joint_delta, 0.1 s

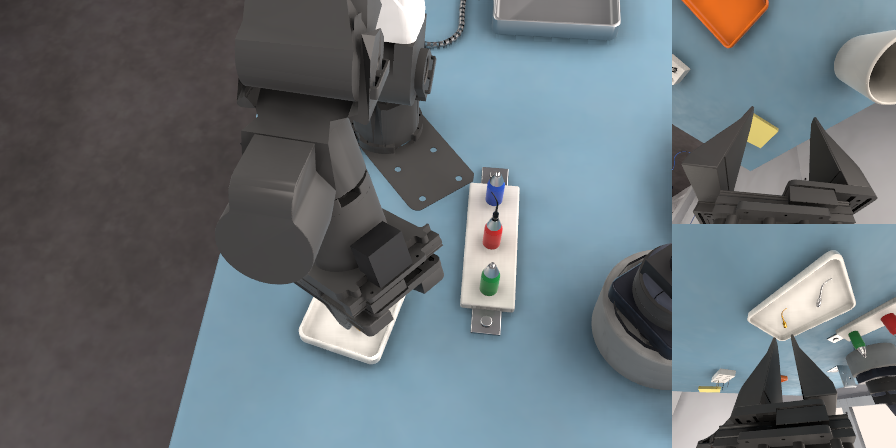R joints 44 -18 138 45 71 -53, 201 -133 890, -5 39 -92, -99 -17 -2, 19. L joints 1 26 75 80 91 1, 397 296 959, -3 2 -100, 0 100 2, 75. Camera 334 140 1470, -24 -50 -83, -85 52 -7

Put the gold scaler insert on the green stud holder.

R379444568460343407500
